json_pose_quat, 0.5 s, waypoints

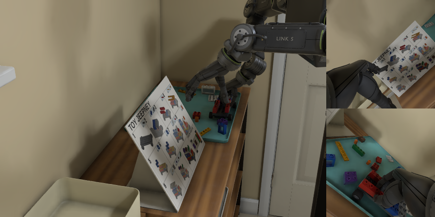R 270 -301 846, 1 0 -100, 92 -39 1, 11, tips 13 26 104, 20 50 105, 5 51 105, -8 34 48, -18 34 44. L 483 258 1118, 0 0 -100, -91 42 0, 81, tips 13 10 103, 18 -89 104, 3 -90 105, -11 -90 102, -24 -88 86. Base. Camera 721 1302 1570, -10 -91 -41, -99 11 -1
{"right": {"position": [0.270, -0.301, 0.846], "rotation": [0.002, 0.834, 0.552, 0.004], "gripper": 0.011, "thumb": [0.013, 0.026, 0.104], "index": [0.020, 0.050, 0.105], "middle": [0.005, 0.051, 0.105], "ring": [-0.008, 0.034, 0.048], "little": [-0.018, 0.034, 0.044]}, "left": {"position": [0.483, 0.258, 1.118], "rotation": [0.000, 0.537, -0.844, 0.000], "gripper": 0.081, "thumb": [0.013, 0.010, 0.103], "index": [0.018, -0.089, 0.104], "middle": [0.003, -0.090, 0.105], "ring": [-0.011, -0.090, 0.102], "little": [-0.024, -0.088, 0.086]}, "base": [0.000, 0.000, 0.000]}

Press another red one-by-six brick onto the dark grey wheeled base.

{"right": {"position": [0.271, -0.303, 0.843], "rotation": [0.001, 0.848, 0.530, 0.015], "gripper": 0.000, "thumb": [0.014, 0.037, 0.101], "index": [0.019, 0.044, 0.104], "middle": [0.005, 0.047, 0.103]}, "left": {"position": [0.483, 0.258, 1.119]}}
